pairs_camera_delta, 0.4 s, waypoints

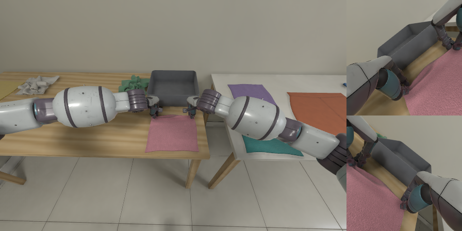R 106 -6 773, 0 62 79, -16 -78 61, 0, tips 20 47 154, 25 67 155, 6 65 155. L -110 -7 776, 0 62 78, -17 77 -61, 0, tips 21 -45 153, 31 -63 155, 5 -61 153. Base. Head 0 49. Camera 1394, 0 -66 -75

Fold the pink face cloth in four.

R: position x=+0 y=-19 z=-40 rotation rx=+7.4 ry=+0.0 rz=+0.0 thumb thumb_x=+5 thumb_y=+33 thumb_z=-14 index index_x=+4 index_y=-23 index_z=-10 middle middle_x=+1 middle_y=-9 middle_z=-6 | L: position x=-1 y=-18 z=-40 rotation rx=+7.5 ry=+0.0 rz=-0.1 thumb thumb_x=+4 thumb_y=-29 thumb_z=-11 index index_x=-3 index_y=+21 index_z=-9 middle middle_x=+1 middle_y=+7 middle_z=-4 | base forward=+0 left=+0 turn_left=+0.0
